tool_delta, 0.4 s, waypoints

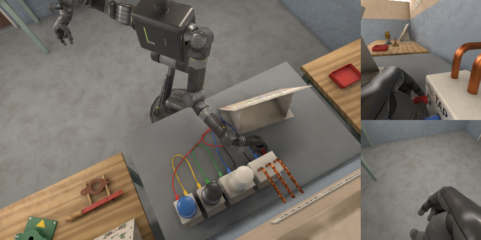R -658 880 874, 16 82 -55, -95 27 14, 16, tips 15 25 124, 15 69 126, 7 44 74, -10 40 66, -22 39 60. L 374 1204 341, 54 70 -47, -82 33 -46, 0, tips 10 -40 123, 15 -64 126, 6 -45 62, -10 -43 56, -22 -41 51. Base. Camera 2089, -6 91 41, 100 6 0

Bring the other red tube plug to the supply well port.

R500500500500500500501t500500500i500500500m500500500l500500500 L499497499500500500515t505516502i500495500m500501508r500502509l500502505 B500500501
